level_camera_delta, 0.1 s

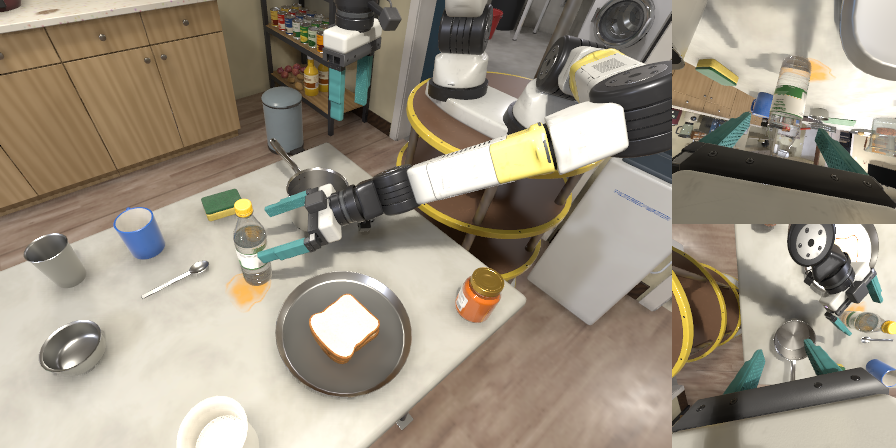R 35 340 652, 0 100 0, -61 0 -79, 68. L -117 519 475, -91 42 -2, 3 1 -100, 110. Camera 659, 2 72 69, 100 -3 0

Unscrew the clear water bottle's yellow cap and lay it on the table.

R500500501 L472524499499500500500
